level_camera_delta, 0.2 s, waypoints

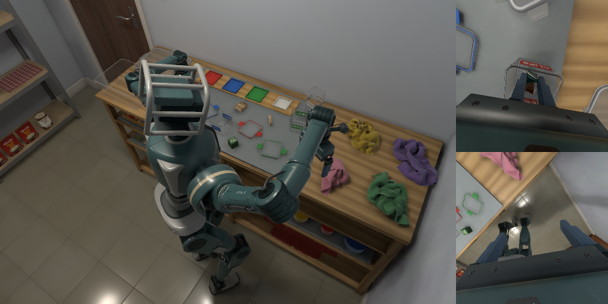R 212 886 650, 0 100 0, 47 0 -88, 110. L -337 1184 1431, 0 100 -1, -68 1 73, 23. Base. Camera 1254, -7 78 62, 100 9 0

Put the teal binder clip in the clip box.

R500501500 L500517500501500499512
